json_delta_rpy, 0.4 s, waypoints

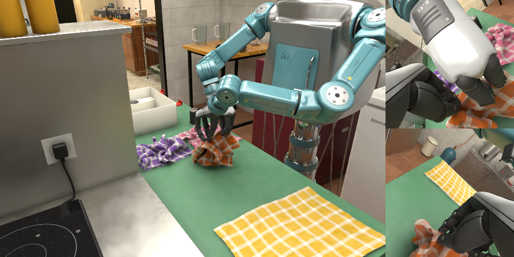R 435 1 133, 0 0 -100, 9 100 0, 0, tips 16 36 124, 23 49 125, 4 47 125. L 511 1 134, 0 0 -100, -21 98 0, 0, tips 14 -42 124, 22 -47 125, 4 -51 125. Base. Camera 1001 750 601, -45 -78 -44, -86 51 -3

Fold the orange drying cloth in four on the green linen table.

{"right": {"position": {"x": -0.2, "y": 24.1, "z": -22.1}, "rotation": {"roll": 0.0, "pitch": -0.1, "yaw": 0.0}, "thumb": {"thumb_x": 2.1, "thumb_y": 21.0, "thumb_z": -8.0}, "index": {"index_x": -3.6, "index_y": -15.3, "index_z": -7.4}, "middle": {"middle_x": 1.2, "middle_y": -6.1, "middle_z": -3.4}}, "left": {"position": {"x": -0.8, "y": 24.5, "z": -22.6}, "thumb": {"thumb_x": 3.4, "thumb_y": -18.2, "thumb_z": -7.2}, "index": {"index_x": -2.9, "index_y": 12.5, "index_z": -5.7}, "middle": {"middle_x": 0.8, "middle_y": 5.2, "middle_z": -2.2}}, "base": {"forward": 0.0, "left": -0.1, "turn_left": 0.0}}
